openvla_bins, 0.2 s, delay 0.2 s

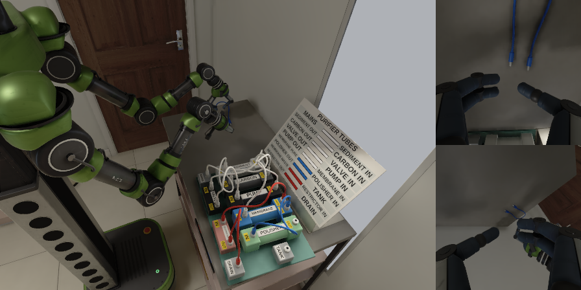R 6 -88 1118, 5 5 100, -88 -46 7, 27, tips 0 -23 130, 12 21 131, -12 21 131. L 11 -193 1334, 0 72 70, 99 -10 10, 27, tips 0 23 129, 12 -21 130, -12 -21 130. Base. Camera 1757, 1 -72 -70

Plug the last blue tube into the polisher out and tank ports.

128 132 135 125 125 128 53 128 128 128 128 128 128 128 128 128 128 133 133 128 128 128 53 128 128 128 128 128 128 128 128 128 128 128 128
